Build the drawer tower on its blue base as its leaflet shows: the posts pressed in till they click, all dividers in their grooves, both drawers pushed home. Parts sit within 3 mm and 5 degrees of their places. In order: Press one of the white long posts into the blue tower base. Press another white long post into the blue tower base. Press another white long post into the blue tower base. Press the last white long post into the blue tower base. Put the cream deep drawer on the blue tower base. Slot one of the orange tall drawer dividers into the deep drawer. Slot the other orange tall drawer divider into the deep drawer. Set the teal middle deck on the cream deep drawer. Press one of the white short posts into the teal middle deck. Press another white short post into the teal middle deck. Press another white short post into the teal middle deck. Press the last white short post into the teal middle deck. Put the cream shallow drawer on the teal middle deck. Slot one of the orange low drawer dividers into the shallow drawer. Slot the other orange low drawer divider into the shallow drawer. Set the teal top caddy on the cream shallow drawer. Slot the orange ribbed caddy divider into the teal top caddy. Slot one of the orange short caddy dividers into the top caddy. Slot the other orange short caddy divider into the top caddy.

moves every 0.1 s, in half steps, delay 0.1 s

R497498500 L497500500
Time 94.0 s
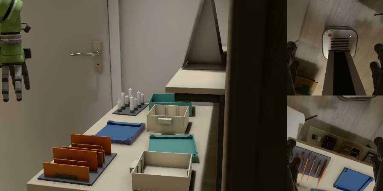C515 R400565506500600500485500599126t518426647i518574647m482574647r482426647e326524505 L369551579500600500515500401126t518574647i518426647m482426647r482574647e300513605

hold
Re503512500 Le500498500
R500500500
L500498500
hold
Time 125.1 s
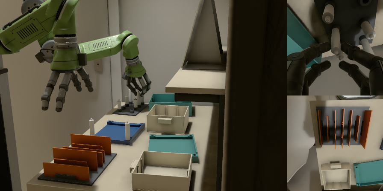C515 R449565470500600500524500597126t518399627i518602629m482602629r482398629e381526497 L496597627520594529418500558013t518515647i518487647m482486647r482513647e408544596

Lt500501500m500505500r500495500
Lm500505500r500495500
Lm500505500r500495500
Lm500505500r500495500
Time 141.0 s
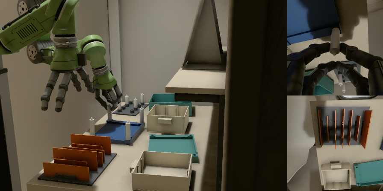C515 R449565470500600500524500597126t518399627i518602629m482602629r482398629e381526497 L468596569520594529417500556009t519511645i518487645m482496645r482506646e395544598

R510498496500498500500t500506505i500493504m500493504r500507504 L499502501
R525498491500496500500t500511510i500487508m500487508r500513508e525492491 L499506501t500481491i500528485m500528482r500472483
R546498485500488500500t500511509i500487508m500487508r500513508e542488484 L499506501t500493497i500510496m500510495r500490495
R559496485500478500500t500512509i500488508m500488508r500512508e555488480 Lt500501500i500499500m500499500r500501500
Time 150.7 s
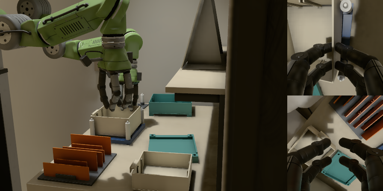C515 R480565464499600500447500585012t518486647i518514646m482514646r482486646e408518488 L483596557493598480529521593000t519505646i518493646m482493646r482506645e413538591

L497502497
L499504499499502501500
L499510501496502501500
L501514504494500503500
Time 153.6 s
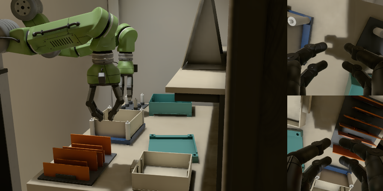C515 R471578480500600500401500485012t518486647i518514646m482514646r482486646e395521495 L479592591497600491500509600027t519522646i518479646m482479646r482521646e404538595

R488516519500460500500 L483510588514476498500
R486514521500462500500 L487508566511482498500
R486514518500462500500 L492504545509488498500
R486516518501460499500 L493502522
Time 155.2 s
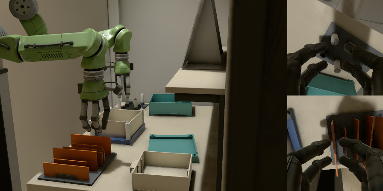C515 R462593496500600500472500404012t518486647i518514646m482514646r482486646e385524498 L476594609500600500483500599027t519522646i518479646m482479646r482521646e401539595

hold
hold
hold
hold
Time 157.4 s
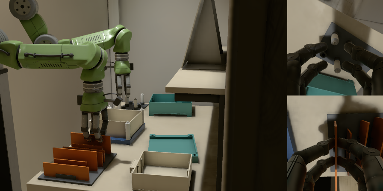C515 R461599496500600500474500403000t518495646i518508646m482507645r482494645e385526498 L476594609500600500483500599027t519522646i518479646m482479646r482521646e401539595

R500458503m500465476
R504448510
R511436530
R520430552
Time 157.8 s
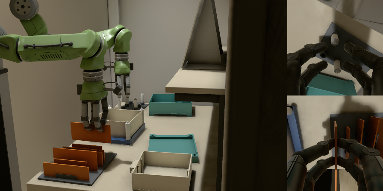C515 R463587500501600500474500404000t518495646i518508646m482507645r482494645e385522499 L476594609500600500483500599027t519522646i518479646m482479646r482521646e401539595

R529440571499502501500
R532456584
R536472591
R539484594500500500500
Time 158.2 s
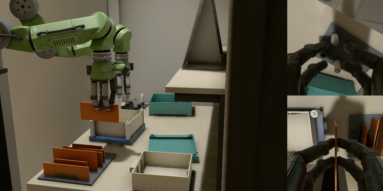C515 R470579518500600499473499404000t518495646i518508646m482507645r482494645e394519502 L476594609500600500483500599027t519522646i518479646m482479646r482521646e401539595

R539492597
R537500595
R536508591501502499500
R534514582
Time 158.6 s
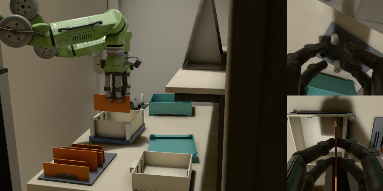C515 R478579536499600498472498404000t518495646i518508646m482507645r482494645e406518510 L476594609500600500483500599027t519522646i518479646m482479646r482521646e401539595

R524516562
R515516538500500497500
R505510517
R500502503501500499500
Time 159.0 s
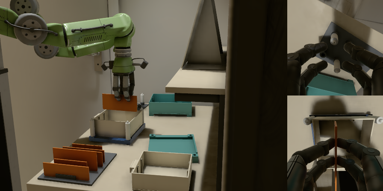C515 R482582546500600497472498404000t518495646i518508646m482507645r482494645e411518515 L477594609500600500483500599027t519522646i518479646m482479646r482521646e401539595

hold
R497500497
hold
hold
R499508499
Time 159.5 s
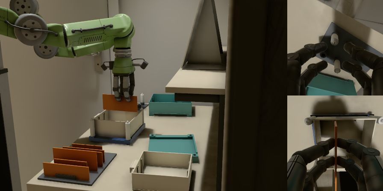C515 R482582546500600498472498404000t518495646i518508646m482507645r482494645e411518515 L476594609500600500483500599027t519522646i518479646m482479646r482521646e401539595

R496518498
R496518498
R497510500
R499504501
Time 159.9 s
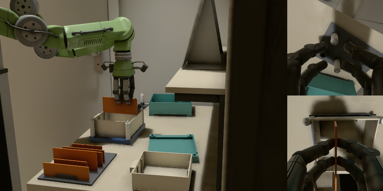C515 R482585546500600498472498404000t518495645i518508646m482507645r482495645e411519515 L476594609500600500483500599027t519522646i518479646m482479646r482521646e401539595

R500502503
R500502506
R500502506
hold
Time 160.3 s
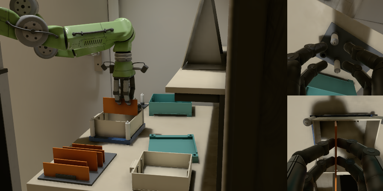C515 R482586547500600498472498404000t518495645i518508646m482507645r482494645e412519515 L476594609500600500483500599027t519522646i518479646m482479646r482521646e401539595

R497500500
R496500496
R495502491
R495502488
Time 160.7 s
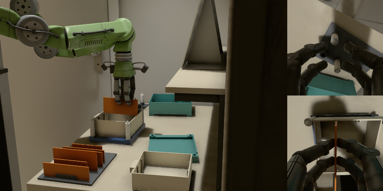C515 R482586546500600498472498404000t518495646i518508646m482507645r482494645e412519515 L476594609500600500483500599027t519522646i518479646m482479646r482521646e401539595

R496502490
R497504494
R497508500
hold
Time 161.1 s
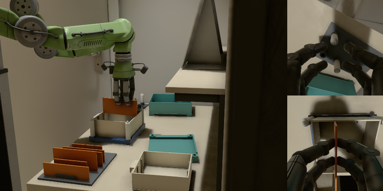C515 R482587545500600498472498404000t518495646i518508646m482507645r482495645e412519515 L476594609500600500483500599027t519522646i518479646m482479646r482521646e401539595

R497504500
hold
Rt500525485i500463474r500533478
R497502500
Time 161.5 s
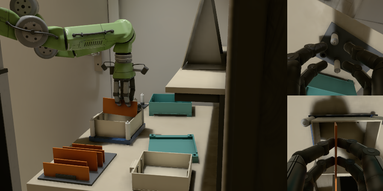C515 R482587545499600498472498404000t518495646i518508646m482507645r482495645e412519515 L476594609500600500483500599027t519522646i518479646m482479646r482521646e401539595

R497494500
R497488503
R499492501
R500500500
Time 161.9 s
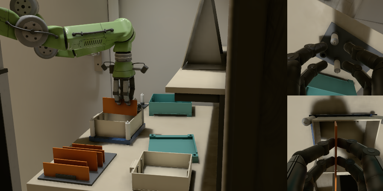C515 R482586546500600498472498404000t518496646i518508646m482507645r482494645e412519515 L476594609500600500483500599027t519522646i518479646m482479646r482521646e401539595

R497502497
R496500493
hold
R496500493
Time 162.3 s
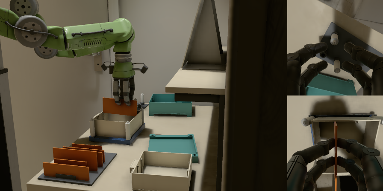C515 R482586545500600498472498404000t518495646i518508646m482507645r482494645e411519515 L476594609500600500483500599027t519522646i518479646m482479646r482521646e401539595

hold
hold
R499500501
R500500506
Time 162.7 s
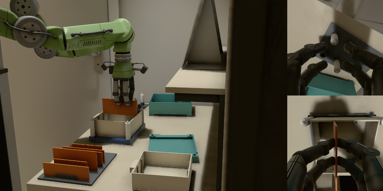C515 R482586545500600498472498404000t518496646i518508646m482507645r482495645e411519514 L476594609500600500483500599027t519522646i518479646m482479646r482521646e401539595

R500500508
R501498507
R500502503
R497506497
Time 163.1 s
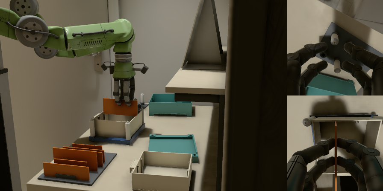C515 R482587546500600498472498404000t518495646i518508646m482507645r482495645e412519515 L476594609500600500483500599027t519522646i518479646m482479646r482521646e401539595

hold
hold
hold
R497506497
R497514497
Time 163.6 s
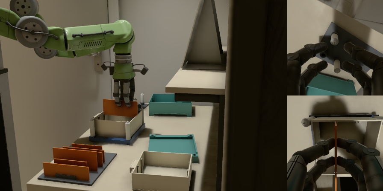C515 R482587546500600498472498404000t518495646i518508646m482507645r482495645e412520515 L476594609500600500483500599027t519522646i518479646m482479646r482521646e401539595

R497528497
R499540499
R500548497
R503544497
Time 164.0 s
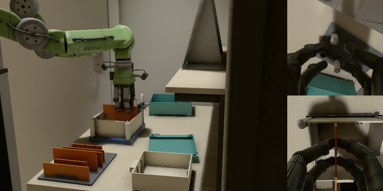C515 R482596546500600498472498404000t518495646i518508646m482507645r482495645e413522515 L476594609500600500483500599027t519522646i518479646m482479646r482521646e401539595

R500532497
R499518499t500519489i500470482m500472483r500525485
R499506499t500507497i500489495m500490496r500509496
Rt500499500i500500501m500501500r500499500
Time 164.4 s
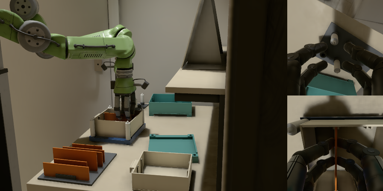C515 R482600546500600498472498404000t518495646i518508646m482507646r482494645e413523516 L476594609500600500483500599027t519522646i518479646m482479646r482521646e401539595

Rt500499500i500501500r500499500
Rt500498500i500501500m500501500r500499500
Ri500502499m500501499r500498499
Rt500494500i500505500m500505500r500495500
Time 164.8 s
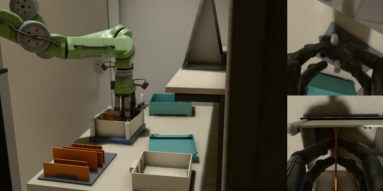C515 R482601546500600498472498404002t518493646i518510646m482509646r482492646e413523516 L476594609500600500483500599027t519522646i518479646m482479646r482521646e401539595

Rt500493500i500506500m500506500r500493501
Rt500495500i500503500m500505501r500495501
R497494500m500501501
R499490499i500499500
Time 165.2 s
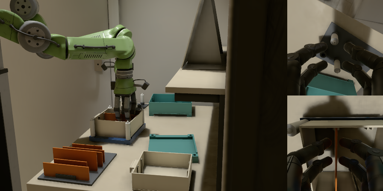C515 R482601546500600498472498404013t518486646i518515646m482515646r482486646e413523515 L476594609500600500483500599027t519522646i518479646m482479646r482521646e401539595

R499482499
R499470499
R493462490
R485458468
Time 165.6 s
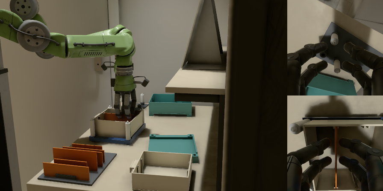C515 R482595545500600498472498404012t518486646i518514646m482514647r482486646e412522515 L477594609500600500483500599027t519522646i518479646m482479646r482521646e401539595

R475462442501500501500
R466472415501498504500m500501500
R461484397t500499500e454496458 Le500502500
R459492392501500504500
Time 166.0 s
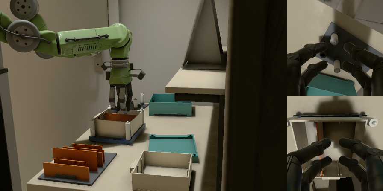C515 R476589529499600499473499404012t518486646i518514646m482514647r482486646e403522507 L476594609500600500483500599027t519522646i518479646m482479646r482521646e401539595

R459496392501500504500
R459500392
R459502392498500504500
R457504393500500506500
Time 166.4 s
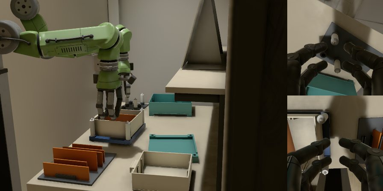C515 R469588509498600501473500404013t518485646i518514646m482515647r482486646e393522500 L476594609500600500483500599027t519522646i518479646m482479646r482521646e401539595

R457506393
R459508392498498504500
R462512392500498506500
R464514395
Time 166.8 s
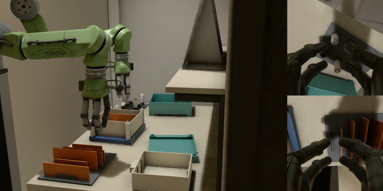C515 R460590484494600502473500404013t518485646i518514646m482515647r482486646e388522496 L476594609500600500483500599027t519522646i518479646m482479646r482521646e401539595

R468516408500500503500
R472516433
R478514461
R487508485
